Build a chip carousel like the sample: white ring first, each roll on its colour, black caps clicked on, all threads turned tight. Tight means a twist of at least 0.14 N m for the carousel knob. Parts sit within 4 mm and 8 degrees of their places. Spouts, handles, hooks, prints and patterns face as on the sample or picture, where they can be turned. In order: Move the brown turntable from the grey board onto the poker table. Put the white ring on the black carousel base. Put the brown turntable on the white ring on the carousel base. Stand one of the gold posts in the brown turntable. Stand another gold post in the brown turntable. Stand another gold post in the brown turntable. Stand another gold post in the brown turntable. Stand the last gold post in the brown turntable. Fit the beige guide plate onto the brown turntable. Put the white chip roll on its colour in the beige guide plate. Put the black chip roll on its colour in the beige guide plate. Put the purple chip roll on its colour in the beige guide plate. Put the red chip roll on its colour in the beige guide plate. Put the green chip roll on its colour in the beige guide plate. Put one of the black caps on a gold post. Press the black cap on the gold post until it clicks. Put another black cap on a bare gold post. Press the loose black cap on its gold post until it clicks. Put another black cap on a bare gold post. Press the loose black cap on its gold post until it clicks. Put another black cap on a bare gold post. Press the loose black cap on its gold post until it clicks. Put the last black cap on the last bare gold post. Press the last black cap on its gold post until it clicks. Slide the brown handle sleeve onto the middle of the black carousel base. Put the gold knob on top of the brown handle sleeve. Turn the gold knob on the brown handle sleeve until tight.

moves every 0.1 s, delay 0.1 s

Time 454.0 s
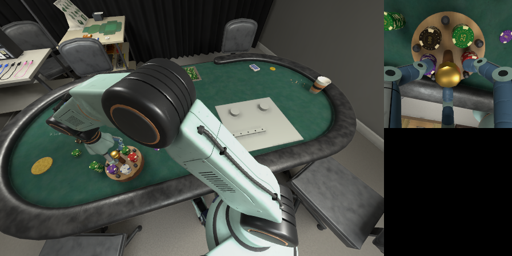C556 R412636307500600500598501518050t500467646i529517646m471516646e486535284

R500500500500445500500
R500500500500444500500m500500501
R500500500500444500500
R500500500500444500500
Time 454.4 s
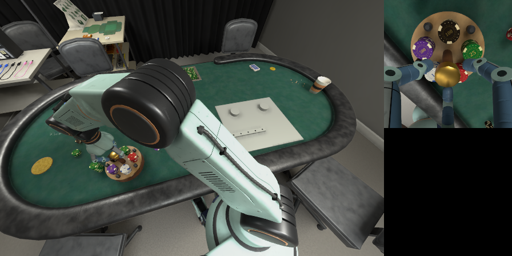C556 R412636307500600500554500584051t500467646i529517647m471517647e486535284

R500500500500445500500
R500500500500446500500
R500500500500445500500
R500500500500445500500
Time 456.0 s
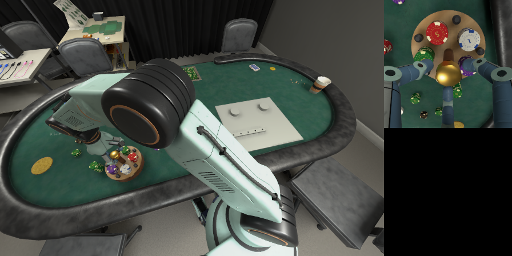C556 R412636307500600500450500414050t500467646i529517647m471516647e486535284

R500500500500445500500
R500500500500444500500
R500500500500444500500
R500500500500445500500
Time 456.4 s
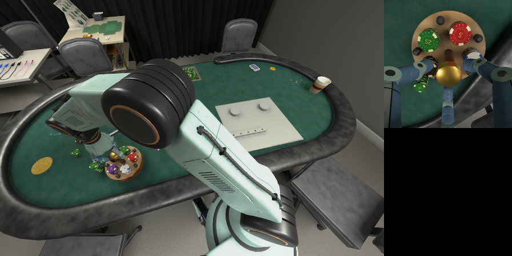C556 R412636307500600500539500408050t500467646i529517647m471516647e486535284

R500500500500449500500
R500500500500469500500
R500500500500488500500
hold
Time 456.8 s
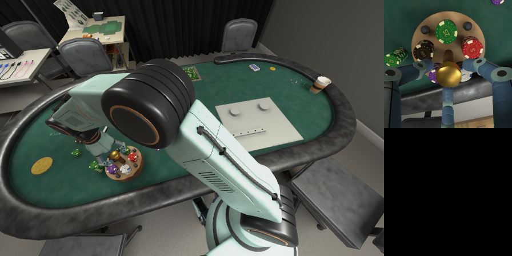C556 R412636307500600500584500445050t500467646i529517647m471516647e486535283

Rt500505501i495497500m506497500
Rt500511501m510495500
Rt500510500i495497499m505497499
Ri495497500m505497500
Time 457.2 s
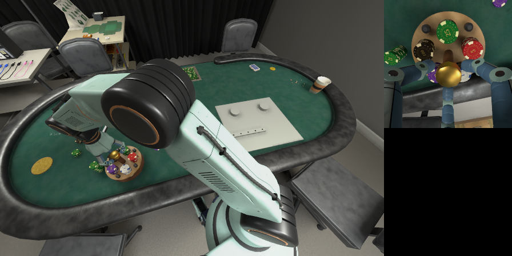C556 R412636307500600500584500446039t500474647i525515647m476514647e486535283

Rt500502499i498498499m502499499
Rt500505498i496497498m507496497
R501500500500503500500m507496497
R500500500500522500500m506496498
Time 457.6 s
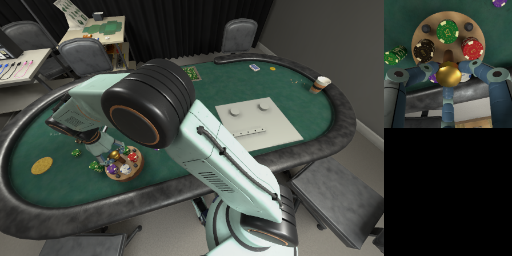C556 R412636307500600500583500444036t500475647i523513646m477513647e486535283

R500500500500544500500i496499499
R501500500500554500500
R501500500500554500500
R500500500500555500500
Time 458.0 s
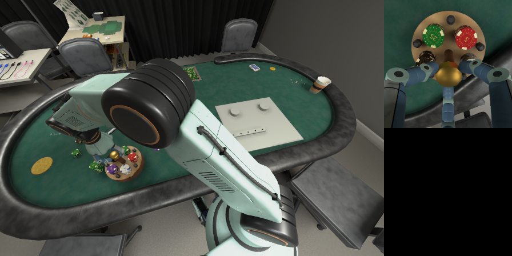C556 R412636307500600500535500406036t500475647i523513646m477513647e486535283

R500500500500555500500
R500500500500555500500
R500500500500555500500
R499500500500554500500
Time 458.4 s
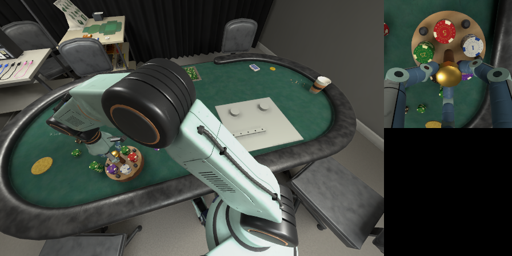C556 R412636307500600500447500415036t500476647i523513646m478513647e486535284

R499500500500555500500
R499500500500556500500
R499500500500555500500
R499500500500556500500
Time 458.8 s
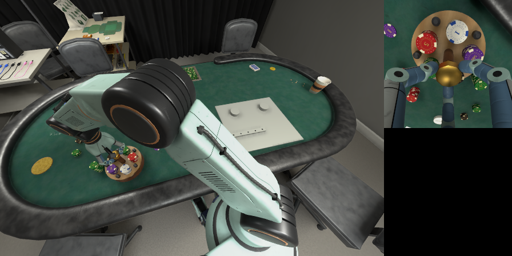C556 R412636307500600500402500482036t500475647i524513646m478513647e486535284

R499500500500555500500
R499500500500556500500
R499500500500555500500m504496499
R499500501501556500500
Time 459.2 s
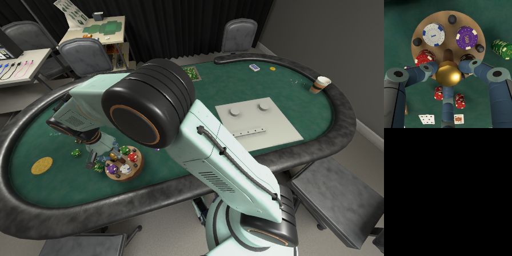C556 R412636307500600500420500559036t500475647i523513646m478513647e486535284

R499500501501555500500
R499500501500555500500
R499500501500556500500
R499500501500555500500
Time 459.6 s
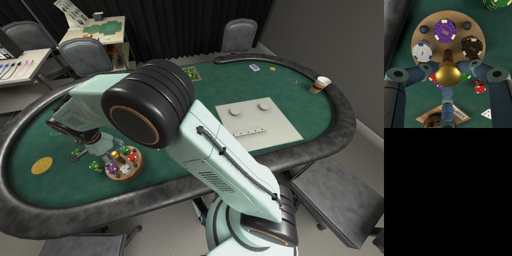C556 R412636307500600500479500598036t500474647i523513646m477512647e485535284

R500500501501555500500
R500500501501555500500
R500500501501556501500
R500500501500555501500
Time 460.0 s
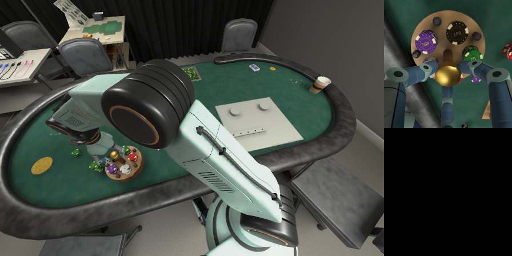C556 R412636307500600500565500576036t500475647i523513646m477512648e486535284

R500500501500555500500
R500500501500554500500
R500500501501551500500
R500500501500533500500i498498499m506497497
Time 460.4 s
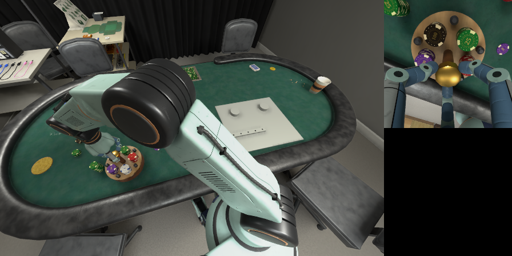C556 R412636307500600500599500514036t500475647i523513646m477512648e486535284

R500500501500512500500
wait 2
Rt500504499m504496499
Rt500501500i499500500m501499500
Rt500499500i501501500m499501500
Rt500497500i503502500m497502500
Rt500495500i505503500m496502500
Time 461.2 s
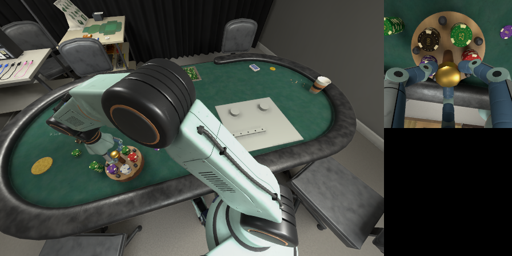C556 R412636307500600500600500495038t500474647i524513646m476515648e486535284

Rt500492499m495503499
Rt500495499i503502500m496501499
Rm498500499
R500500500500496500500i501501500
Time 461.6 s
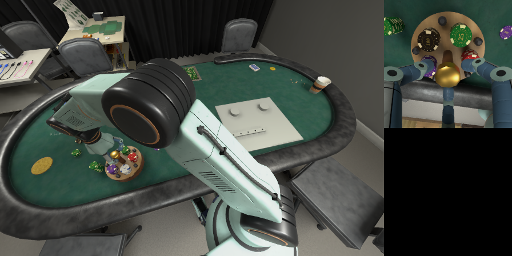C556 R412636307500600500600500495050t500467646i528515646m471517647e486535284

R500500500500478500500
R500500500500459500500
R500500500500450500500
R500500500500449500500
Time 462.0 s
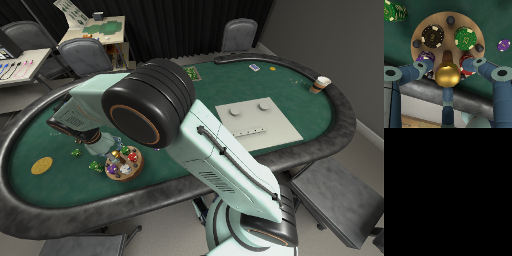C556 R412636307500600500594500535050t500467646i529516646m471516646e486535284

R500500500500449500500
R500500500500452500500
R500500500500469500500
hold
